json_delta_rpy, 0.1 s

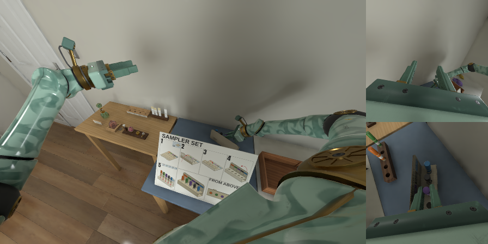R 410 -512 81, 56 28 -78, 44 -90 0, 15. L 566 -84 537, 7 -100 3, -100 -7 5, 50. Base. Head -28 45. Camera 108 -38 697, 62 -33 -71, -47 -88 0

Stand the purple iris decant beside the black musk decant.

{"right": {"position": {"x": -0.1, "y": 0.1, "z": -2.5}, "grip": 0.08}}
